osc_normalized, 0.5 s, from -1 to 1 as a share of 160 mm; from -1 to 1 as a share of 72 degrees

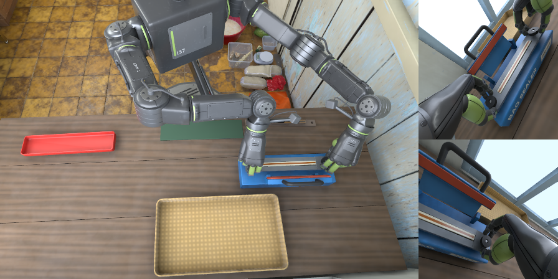R 569 -17 90, 0 0 -100, 82 -58 0, 29, tips 14 25 124, 24 68 126, 7 69 126, -10 43 56, -22 42 51. L 681 208 91, 1 0 -100, -59 81 -1, 28, tips 16 -25 124, 25 -69 126, 6 -68 125, -10 -43 56, -22 -42 51. Base. Camera 723 -276 869, -35 20 -92, 48 88 1

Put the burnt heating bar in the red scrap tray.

[-0.083, 0.160, 0.214, -0.004, -0.005, 0.008, 0.24, 0.004, -0.001, 0.000, -0.001, 0.011, 0.000, 0.000, 0.012, 0.000, 0.003, -0.008, 0.038, 0.004, -0.020, 0.049, -0.254, 0.244, 0.324, 0.000, 0.001, 0.146, 0.23, -0.003, 0.008, 0.006, -0.006, -0.001, 0.000, 0.000, -0.012, 0.001, 0.002, 0.010, 0.049, 0.002, 0.020, 0.035, 0.000, 0.000, 0.000]
